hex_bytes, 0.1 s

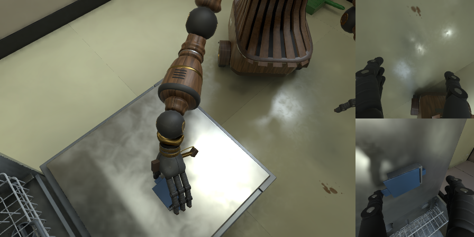R -42 744 136, -5 82 -57, 58 -44 -68, 126, tips 0 -79 144, 23 74 147, 0 74 147, -23 74 147. L 633 728 404, 0 100 0, -100 0 6, 126, tips 0 76 145, 23 -74 147, 0 -74 147, -23 -74 147. Camera 816, -2 89 46, 100 2 0

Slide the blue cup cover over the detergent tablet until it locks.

80A8378158008008000D680080F804800800800800800800800800800800800800800800800000800800800800800800800800800800800800
